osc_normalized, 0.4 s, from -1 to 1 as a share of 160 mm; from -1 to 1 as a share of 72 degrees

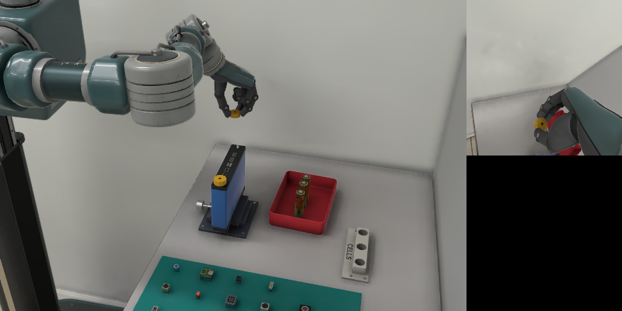R 424 172 982, 1 1 -100, 80 61 2, 16, tips 15 31 124, 24 61 125, 6 63 125, -10 42 56, -22 41 52. Base. Camera 655 -917 1568, -18 83 -54, 98 21 0

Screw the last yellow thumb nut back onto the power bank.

[0.123, -0.427, -0.067, -0.004, 0.005, 0.075, 0.97, 0.000, 0.000, 0.000, 0.000, 0.000, 0.000, 0.000, 0.000, 0.000, 0.000, 0.000, 0.000, 0.000, 0.000, 0.000, 0.000, 0.000, 0.000]
